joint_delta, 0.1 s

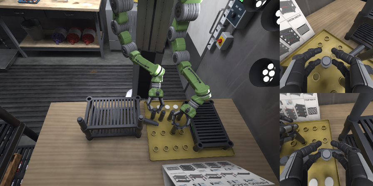R joints -47 -10 41 70 130 77 -71, 528 121 153, 70 11 -71, 16 -99 0, 22, tips 18 -19 146, 18 19 146, -18 23 148, -18 -23 147. L joints 25 -12 54 53 66 -88 50, 597 267 145, 57 -42 -71, -59 -81 0, 23, tips 18 20 146, 18 -19 146, -18 -23 148, -18 23 148. Torso joints 832. Base. Camera 1022 53 947, -61 -5 -79, -17 98 7

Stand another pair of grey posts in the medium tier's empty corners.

R481514552501417628492502t500499500i500501500m500496499r500503499 L500483556517514443560501t500500500i500499500m500504499r500495499 B500500500
